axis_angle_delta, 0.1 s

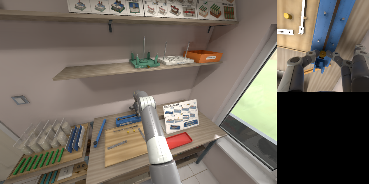R 775 -86 88, 0 1 -100, 98 20 0, 17, tips 0 -22 175, 30 108 170, 0 18 177, -30 110 169. Base. Camera 26 131 886, 81 -25 -53, -29 -96 0

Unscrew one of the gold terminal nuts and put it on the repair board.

position: 0.0 0.0 0.0; rotation: 0.00 0.00 1.00 22.0; gripper: 0.3; thumb: 0.0 0.8 -0.3; index: 0.0 0.1 -0.1; middle: 0.0 -1.4 -0.5; ring: 0.0 -0.3 0.2
base: 0.0 0.0 0.0
